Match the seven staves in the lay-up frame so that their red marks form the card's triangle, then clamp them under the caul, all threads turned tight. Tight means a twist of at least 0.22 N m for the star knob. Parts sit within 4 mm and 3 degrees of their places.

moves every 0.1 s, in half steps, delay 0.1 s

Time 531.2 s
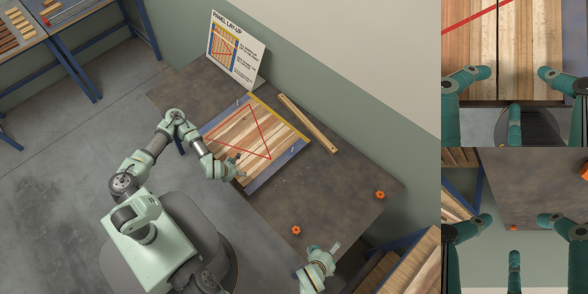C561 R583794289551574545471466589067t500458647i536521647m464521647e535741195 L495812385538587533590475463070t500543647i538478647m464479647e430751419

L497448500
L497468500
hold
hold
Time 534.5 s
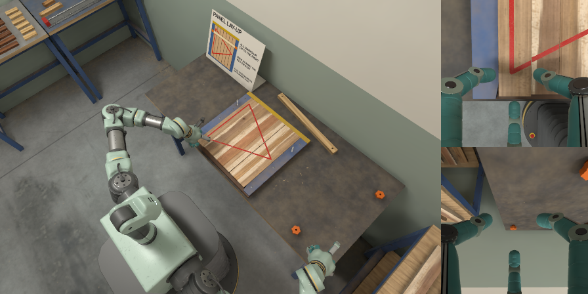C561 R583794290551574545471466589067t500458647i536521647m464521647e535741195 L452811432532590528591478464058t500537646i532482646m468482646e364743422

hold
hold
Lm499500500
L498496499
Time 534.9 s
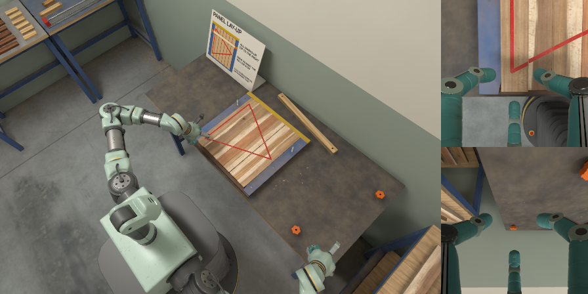C561 R583794290551574545471466589067t500458647i536521647m464521647e535742195 L452804431532591528591479464058t500537646i532482646m468482646e363741422

hold
L498500499
L497518497
L495536496
L497550495
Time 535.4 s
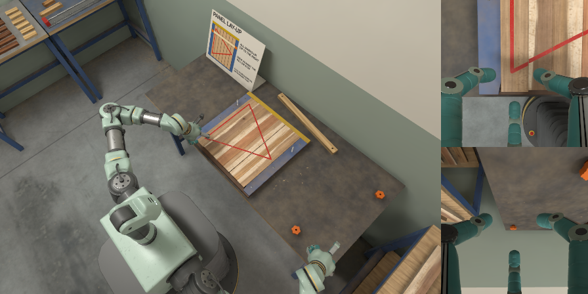C561 R583794290551574545471466589067t500458647i536521647m464521647e535742195 L452805431532591528591479464058t500537646i532482646m468482646e363741422

L497552497
L498548499
L500538500
L506526502
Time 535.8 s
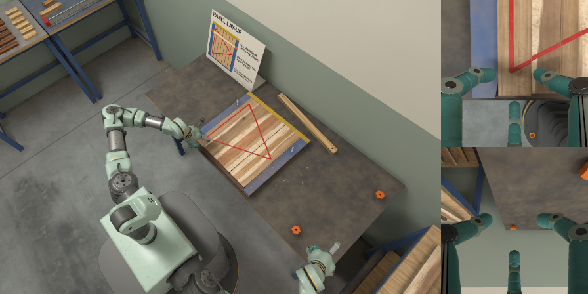C561 R583794290551574545471466589067t500458647i536521647m464521647e535742195 L452814431532591528591479465058t500537646i532482646m468482646e364745422

L508512507
L512504511
L511498512
L514496512
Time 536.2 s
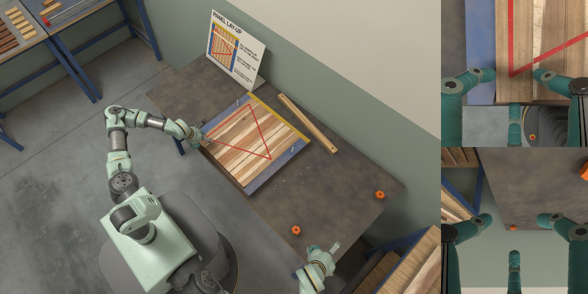C561 R583794290551574545471466589067t500458647i536521647m464521647e535742195 L453816432532591528591479464058t500537646i532482646m468482646e366746423

L512496511m501500500
L511498509
Lm503501500
Lm504502500
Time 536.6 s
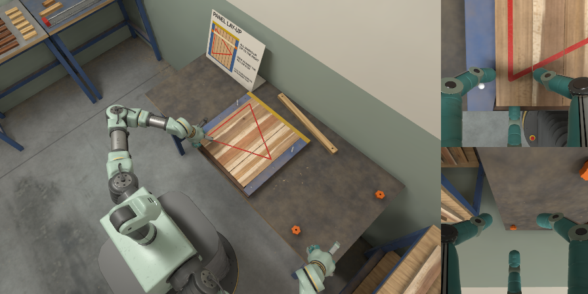C561 R582794289551573545471466589067t500458647i536521647m464521647e535742195 L455816434532591527591479464060t500537646i532482646m465480647e368746423

Lm505503500
Lm506504499
Lm507504499
L497496500m508505499
L490494494m509505499
L482488487
L481468486m509505499
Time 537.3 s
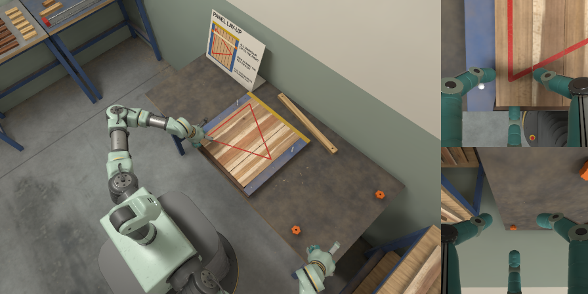C561 R583794290551574545471466589067t500458647i536521647m464521647e535742195 L455816434532591527591479464060t500537646i532482646m465480647e368746423

L484444488
L490424494
L493416496m498499500
L497434497m495497500
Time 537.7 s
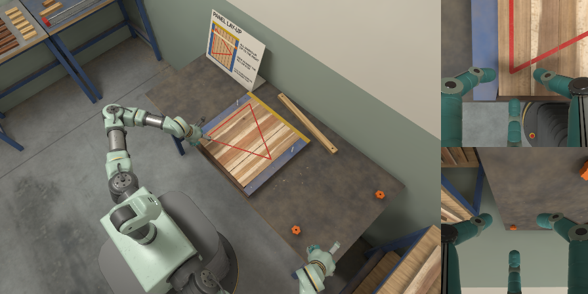C561 R583794290551574545471466589067t500458647i536521647m464521647e535741195 L452810432532590528591478465054t500537646i532482646m473485646e364743422

hold
hold
hold
hold
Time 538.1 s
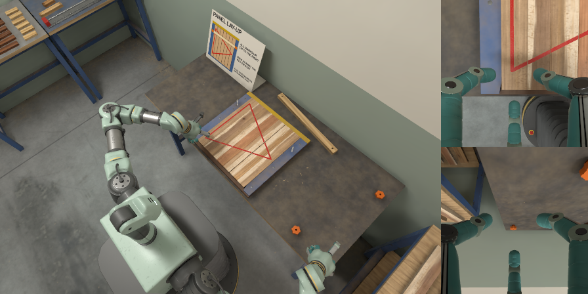C561 R583794290551574545471466589067t500458647i536521647m464521647e535742195 L452802432532591528591479464057t500537646i532482646m469482646e364740422

hold
B501500502
B503500509
L498498499 B507500519
B511500530
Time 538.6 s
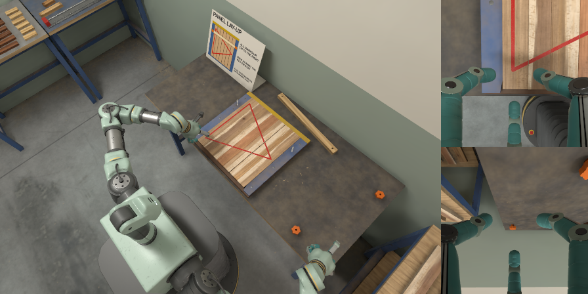C561 R583794292550573546469466589067t500458647i536521647m464521647e538742199 L450801432532590528592479466057t500537646i532482646m469482646e361740422

B515500540
B518500550
B521500559
B523500566
